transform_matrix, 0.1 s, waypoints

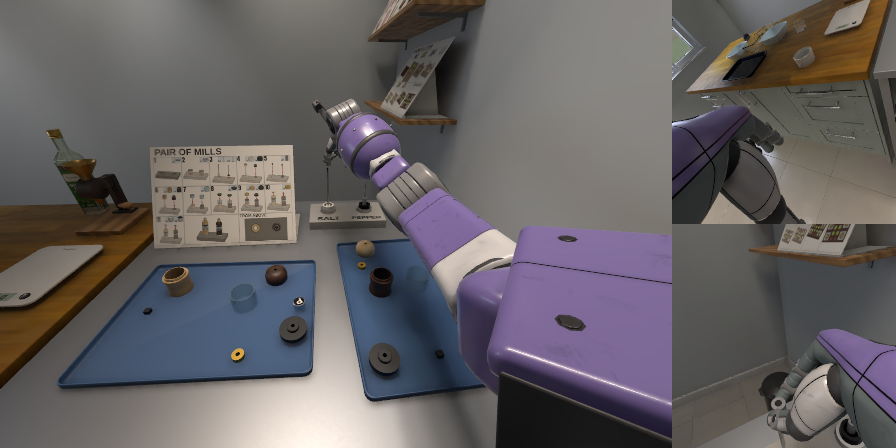R 642 -670 1121, 63 -2 -77, 0 -100 2, 3, tips 16 33 124, 16 58 125, 7 45 63, -10 43 55. L 328 498 1136, 0 0 -100, -100 0 0, 96, tips 15 12 123, 21 -106 124, 4 -106 125, -13 -107 122. Base. Head -52 31. Camera 141 -70 1342, 53 -67 -51, -78 -62 0
right matrix: 0.775 0.000 0.632 0.642 0.014 -1.000 -0.017 -0.670 0.632 0.022 -0.775 1.121; gripper: 0.003; thumb: 0.016 0.033 0.124; index: 0.016 0.058 0.125; middle: 0.007 0.045 0.063; ring: -0.010 0.043 0.055
left matrix: -0.001 -1.000 0.000 0.328 -1.000 0.001 -0.002 0.498 0.002 0.000 -1.000 1.136; gripper: 0.096; thumb: 0.015 0.012 0.123; index: 0.021 -0.106 0.124; middle: 0.004 -0.106 0.125; ring: -0.013 -0.107 0.122
base: 0.000 0.000 0.000
head: -0.900 0.539

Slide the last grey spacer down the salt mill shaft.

right matrix: 0.775 -0.002 0.632 0.645 0.013 -1.000 -0.020 -0.668 0.632 0.024 -0.775 1.118; gripper: 0.000; thumb: 0.017 0.042 0.122; index: 0.018 0.049 0.123; ring: -0.010 0.042 0.056
left matrix: -0.001 -1.000 0.000 0.328 -1.000 0.001 0.001 0.498 -0.001 0.000 -1.000 1.135
base: 0.000 0.000 -0.001
head: -0.898 0.539
